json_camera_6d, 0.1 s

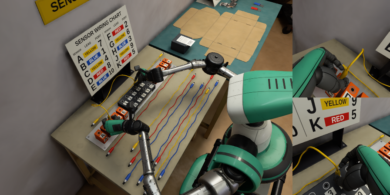R -61 -89 1189, -52 55 66, -2 -78 63, 11, tips 16 29 124, 15 65 125, 6 43 70, -10 40 62, -22 40 58. L -184 104 1023, -32 -20 93, 93 -27 26, 11, tips 15 -28 125, 15 -65 126, 7 -43 74, -10 -40 66, -21 -39 59. Base. Camera 1805, 2 -63 -78
{"right": {"position": [-0.061, -0.089, 1.189], "rotation": [-0.854, -0.313, -0.416, -0.021, -0.778, 0.628], "gripper": 0.011, "thumb": [0.016, 0.029, 0.124], "index": [0.015, 0.065, 0.125], "middle": [0.006, 0.043, 0.070], "ring": [-0.010, 0.040, 0.062], "little": [-0.022, 0.040, 0.058]}, "left": {"position": [-0.184, 0.104, 1.023], "rotation": [-0.194, -0.943, -0.271, 0.928, -0.266, 0.261], "gripper": 0.011, "thumb": [0.015, -0.028, 0.125], "index": [0.015, -0.065, 0.126], "middle": [0.007, -0.043, 0.074], "ring": [-0.010, -0.040, 0.066], "little": [-0.021, -0.039, 0.059]}, "base": [0.000, 0.000, 0.000]}

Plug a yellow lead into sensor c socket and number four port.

{"right": {"position": [-0.062, -0.089, 1.189], "rotation": [-0.854, -0.313, -0.416, -0.021, -0.778, 0.628], "gripper": 0.007, "thumb": [0.015, 0.031, 0.124], "index": [0.015, 0.062, 0.125], "middle": [0.007, 0.043, 0.074], "ring": [-0.010, 0.041, 0.066], "little": [-0.021, 0.039, 0.059]}, "left": {"position": [-0.184, 0.104, 1.023], "rotation": [-0.197, -0.942, -0.270, 0.928, -0.268, 0.260], "gripper": 0.011, "thumb": [0.015, -0.028, 0.125], "index": [0.015, -0.066, 0.126], "middle": [0.007, -0.043, 0.074], "ring": [-0.010, -0.040, 0.066], "little": [-0.021, -0.039, 0.059]}, "base": [0.000, 0.000, 0.000]}
